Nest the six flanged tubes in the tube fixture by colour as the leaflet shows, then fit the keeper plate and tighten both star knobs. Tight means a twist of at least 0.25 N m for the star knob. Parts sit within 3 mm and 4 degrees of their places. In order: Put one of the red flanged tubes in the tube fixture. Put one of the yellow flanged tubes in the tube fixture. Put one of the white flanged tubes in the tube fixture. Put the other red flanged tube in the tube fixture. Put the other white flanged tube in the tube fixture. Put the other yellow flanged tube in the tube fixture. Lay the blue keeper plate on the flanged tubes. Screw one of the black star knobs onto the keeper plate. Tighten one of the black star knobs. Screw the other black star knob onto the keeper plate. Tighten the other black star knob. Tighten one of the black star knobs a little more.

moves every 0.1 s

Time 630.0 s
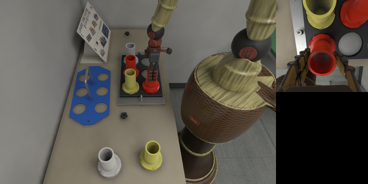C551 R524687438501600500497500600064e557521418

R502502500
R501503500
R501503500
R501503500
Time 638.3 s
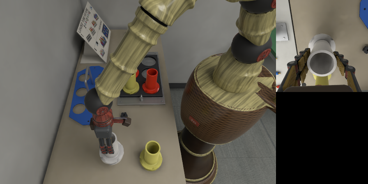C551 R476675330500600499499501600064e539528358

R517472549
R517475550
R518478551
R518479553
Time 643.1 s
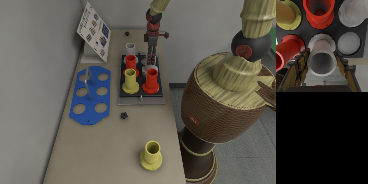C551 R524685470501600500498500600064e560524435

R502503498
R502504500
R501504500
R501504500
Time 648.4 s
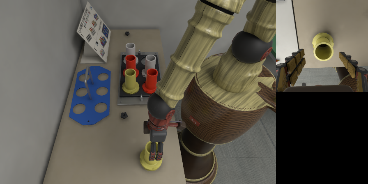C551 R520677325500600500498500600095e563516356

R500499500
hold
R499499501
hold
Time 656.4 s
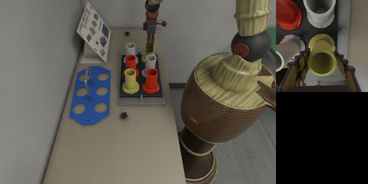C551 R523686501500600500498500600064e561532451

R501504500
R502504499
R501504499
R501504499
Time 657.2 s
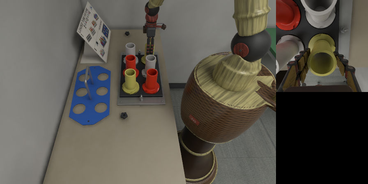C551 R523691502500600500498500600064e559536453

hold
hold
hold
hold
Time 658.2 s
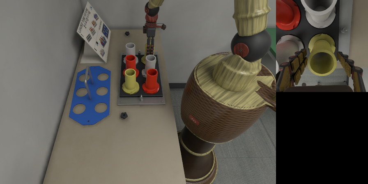C551 R523691502501600500498500600084e560535453

R501461500
R500460496500500500471
R489463490500497500500
R477471482499493500500
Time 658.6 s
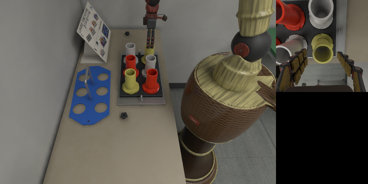C551 R522675500500600501496499600084e564525446

R466480474499487499500
R459487469499481500500
R456491465500476500500
R456493465500475500500
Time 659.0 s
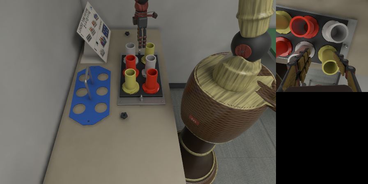C551 R505669489501600500472500596060e557523438

R457495465499474500500
R457497466499474501500
R457499466499474501500
R457500466500474501500
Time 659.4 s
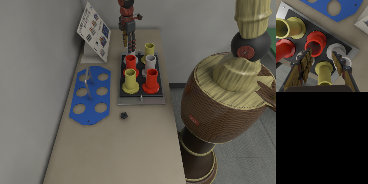C551 R487668474501600500439501579055e548525431

R457500466500474501500
R457500466499474501500
R457500466499474501500
R457500466499474501500
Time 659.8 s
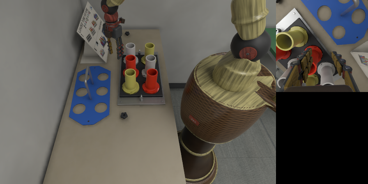C551 R468669460501600500414501551055e538529424

R457500466500475501500
R457500466500475501500
R457500466499474501500
R457500466499475501500
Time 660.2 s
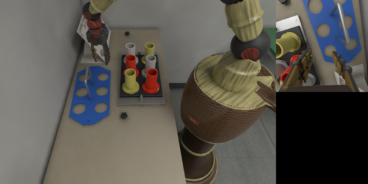C551 R450670446501600500401501517055e528536418

R459501467500480501500
R462500469500485501500
R470499476500491501500
R480498483499496501500
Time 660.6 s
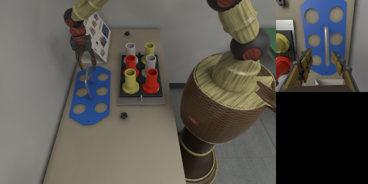C551 R435671435502600501400502494055e519543412

R491498492
R498498498
hold
R502498500500500501500
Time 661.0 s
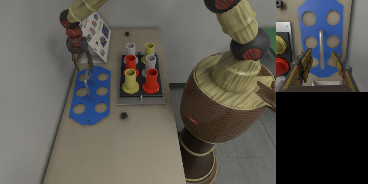C551 R431671432501600500400501492055e518545411

hold
R501500499500500501477
R502509501
R503519502500500500460
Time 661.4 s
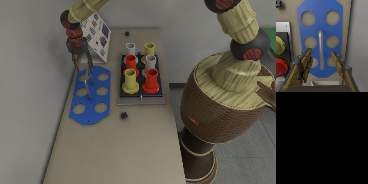C551 R431672432500600500400500492055e517545411

R503523502500500500460
R501520501500500501460
R502511500500500501466
hold
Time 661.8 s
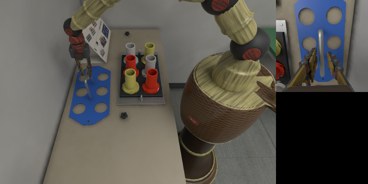C551 R431681433500600500400500492024e515550412

R502497499
hold
R502496499
R501489499
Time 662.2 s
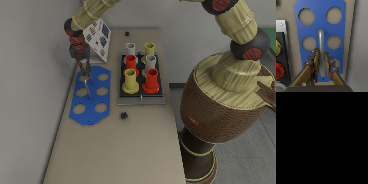C551 R431681433500600500400500492014e515550412

R501479500
R501465501
R503455501
R506448501501501500500
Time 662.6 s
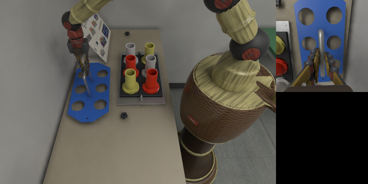C551 R431671433500600500400500492013e519544411

R507445501
R511446502
R515447503
R523451506500501500500
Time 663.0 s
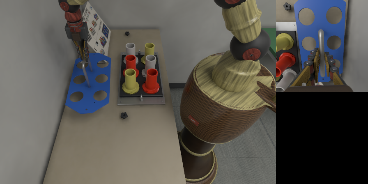C551 R435650434500600500400500493013e527531410

R530455507
R539466510500501499500
R545476513500501499500
R548487516
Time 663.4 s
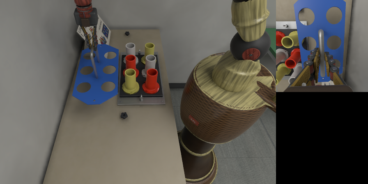C551 R447638437499600500400499494013e540519410

R548493518500501499500
R549497519
R548497520500501499500
R548496521500501499500
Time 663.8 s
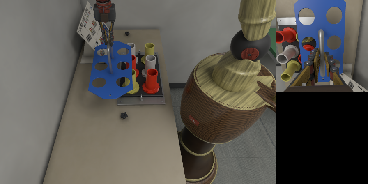C551 R469636445499600500400499495013e553511411

R548496523500502499500
R547497524
R546497526
R545497527
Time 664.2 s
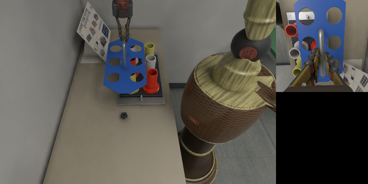C551 R488636455500600500400500497013e564507413

R543497528500501499500
R540497526
R535496524
R527496519
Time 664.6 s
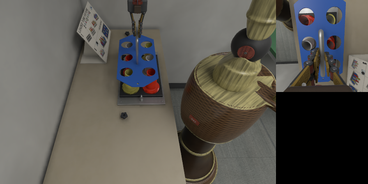C551 R504637466500600500400500498013e572504416

R518496513
R509497506
R504497502
hold
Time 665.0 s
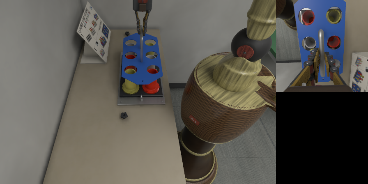C551 R508637470500600500400500498013e574504417

hold
hold
hold
hold
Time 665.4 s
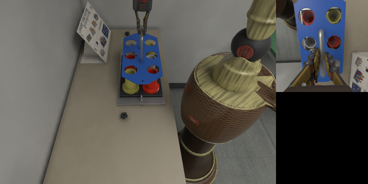C551 R508637470500600500400500498013e574504417

R502495499
hold
hold
R502496500
hold
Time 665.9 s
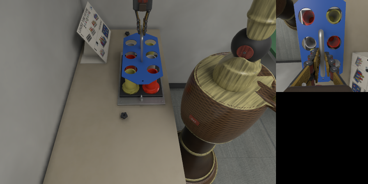C551 R508636470501600500400501498013e574504416

R501499500
R500503500
R499507499
R500509499
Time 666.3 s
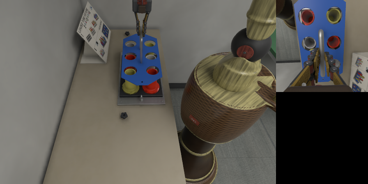C551 R508639470500600500400500498013e573505417

R501512499
R502514500
R502516500
R502518500
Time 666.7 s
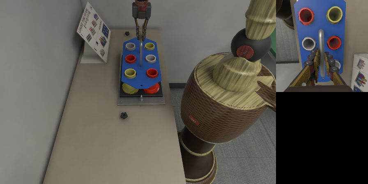C551 R508647470500600500400500498013e570507420

R502520499
R502520499
R501519499
R501519500
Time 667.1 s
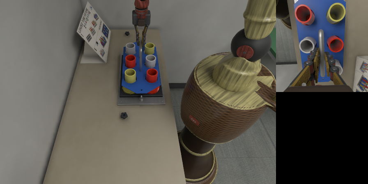C551 R508656470500600500400500498013e565511423

R502519500
R502516500
R502511499
hold
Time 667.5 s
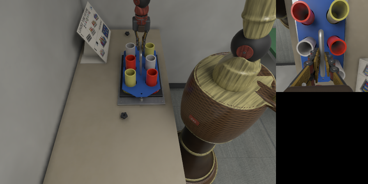C551 R508664470501600500400501498013e562515426

hold
hold
hold
R502497501
R503497501500500501500
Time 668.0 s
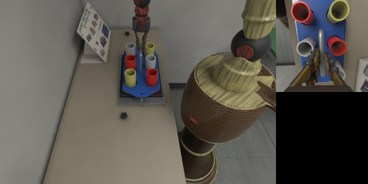C551 R508664470500600500400500498013e562515426

R504499501
R503500500500501501500
R502501500
R501502500
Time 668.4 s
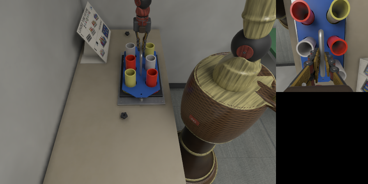C551 R508666470499600500400499499013e562516427

R502502500
R502502500
R502502500
R501502500500500500500
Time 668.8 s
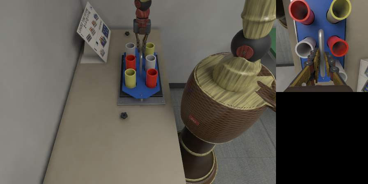C551 R508668470499600500400499498013e561517428

R501502500
R501501500
R502501500
R502502499
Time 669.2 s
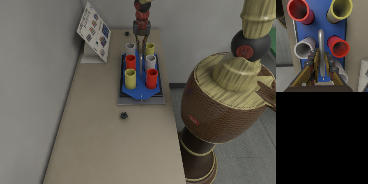C551 R508670470499600499400499498013e560518429

R502502499
R502502499
R501501500
hold
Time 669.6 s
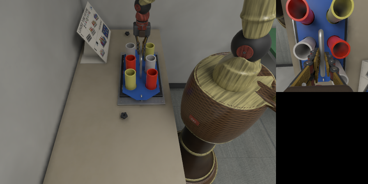C551 R508672470499600500400499498013e559519429

R501496500
hold
hold
R502497500
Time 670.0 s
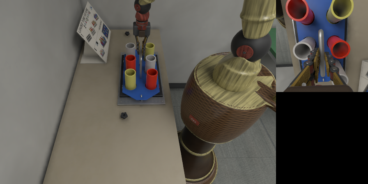C551 R508672470499600500400499498013e559519429

hold
hold
R502499500500500500523
hold
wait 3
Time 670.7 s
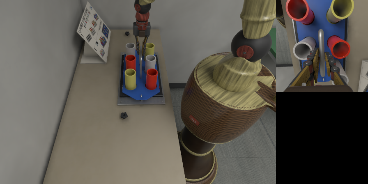C551 R508672470499600500400499498019e559519429

hold
hold
hold
hold
hold
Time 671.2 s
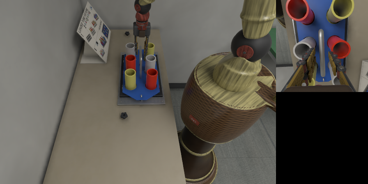C551 R508672470499600500400499498037e559519429

R502487500500500500524
R502474499
R500463495
R498462487
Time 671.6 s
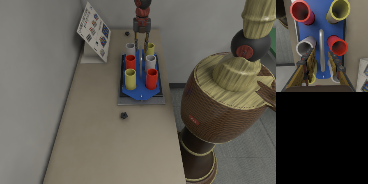C551 R508664469499600500400499498037e563515426

R494471474
R491484462
R487499454
R486509451
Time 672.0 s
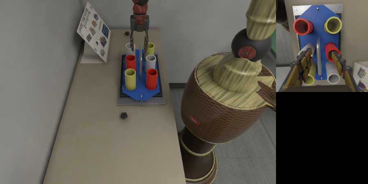C551 R504656455500600501400500498060e565510417

R487516450
R488519451
R489521452
R489523452
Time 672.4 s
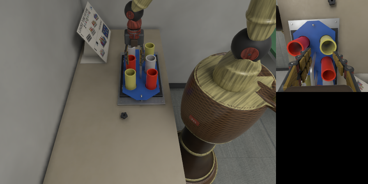C551 R499663438500600501400500498061e558512410

R489525452499499501500
R488526453499497501500
R488526454499492501500
R488527455499488500500
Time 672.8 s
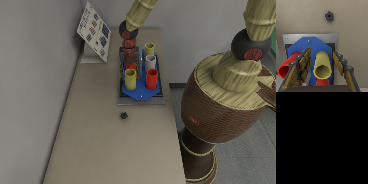C551 R493675416500600501400500493061e549518402

R489529455499486500500
R489530456499486501500
R490533458499486501500
R490535461499486501500
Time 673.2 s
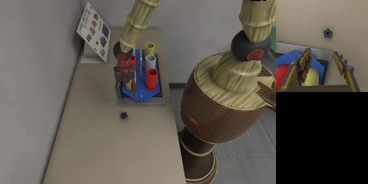C551 R488688398501600501403501474061e539527394

R491537466499487501500
R493537472499488501500
R497532482499492501500
R499524491499496501500
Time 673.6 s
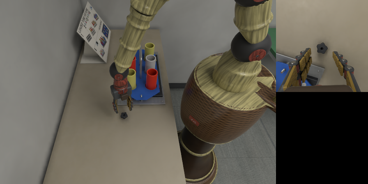C551 R484703386501600501409501459061e529538387

R501512498
hold
hold
hold
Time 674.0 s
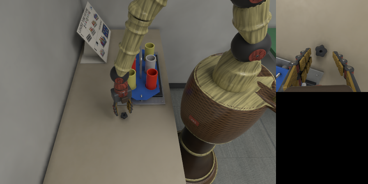C551 R484706386500600500409500458061e528541387

R501499499
hold
R500499499
hold
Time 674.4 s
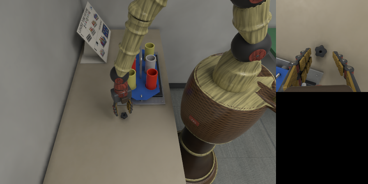C551 R484707386500600500409500458061e527541387

R501499500
hold
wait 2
R502505500500499500494
R503512500
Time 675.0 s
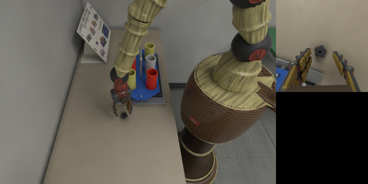C551 R484708386500600500410500457061e527542387

R504517500
R502516500
R502514500500499500473
R502511500
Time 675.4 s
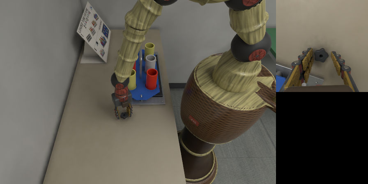C551 R485716386501600500410501456048e524548387

R501505500
hold
hold
hold
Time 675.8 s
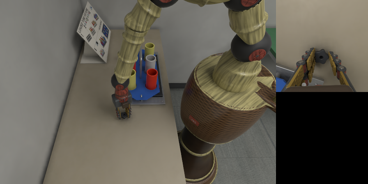C551 R485717386501600500410501456037e523549387

hold
R501499500500500500490
R502492500
R502481501
R507470506500497501500
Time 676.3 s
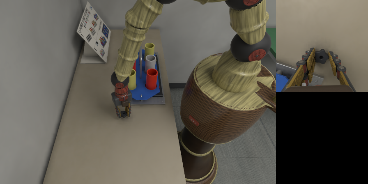C551 R485712386500600500410500456036e524547387

R516465516500491500500
R525464526500486500500
R530467534500482499500
R533473537500481499500
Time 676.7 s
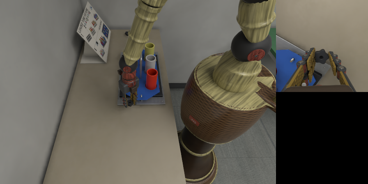C551 R495699397500600499421499438036e534534394

R534477538501480499500
R533482537501481499500
R532489534501484499500
R526499527501489499500
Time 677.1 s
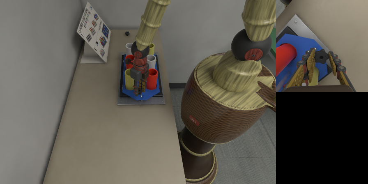C551 R507693412500600499439499421036e544526403

R516509517501493500500
R507515507
R503516502
R502510500
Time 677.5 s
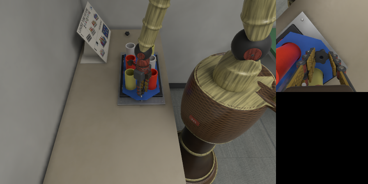C551 R510698415500600500442500419036e542530406

R502504500500500500500
hold
hold
hold
